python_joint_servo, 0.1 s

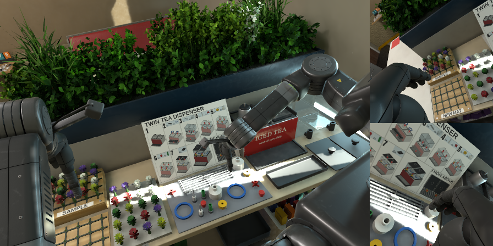R joints 109 10 -107 106 71 -90 120, 442 4 1036, 0 0 -100, 92 -40 0, 74, tips 15 5 126, 21 91 127, 4 97 125, -12 98 122, -28 98 105. L joints 9 114 22 93 110 -81 12, 378 464 1313, 0 0 -100, -100 0 0, 96, tips 15 12 123, 21 -106 124, 4 -106 125, -13 -107 122, -28 -104 102. Torso joints 342. Base. Camera -88 405 1670, 74 -36 -56, -51 -85 -13
right.servo_j([1.898, 0.172, -1.871, 1.847, 1.236, -1.567, 2.097])
right.gripper.move(0.074)
right.move_thumb(0.015, 0.005, 0.126)
right.move_index(0.021, 0.091, 0.127)
right.move_middle(0.004, 0.097, 0.125)
right.move_ring(-0.012, 0.098, 0.122)
right.move_little(-0.028, 0.098, 0.105)
left.servo_j([0.162, 1.983, 0.389, 1.631, 1.926, -1.415, 0.210])
left.gripper.move(0.096)
left.move_thumb(0.015, 0.012, 0.123)
left.move_index(0.021, -0.106, 0.124)
left.move_middle(0.004, -0.106, 0.125)
left.move_ring(-0.013, -0.107, 0.122)
left.move_little(-0.028, -0.104, 0.102)
torso.move(0.342)
base.move(0.000, 0.000, 0.000)

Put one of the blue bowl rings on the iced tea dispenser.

right.servo_j([1.812, 0.153, -1.951, 1.813, 1.190, -1.579, 2.252])
right.move_thumb(0.015, 0.002, 0.125)
right.move_index(0.021, 0.094, 0.126)
right.move_middle(0.004, 0.096, 0.125)
right.move_little(-0.028, 0.098, 0.106)
left.servo_j([0.161, 1.984, 0.389, 1.629, 1.927, -1.415, 0.210])
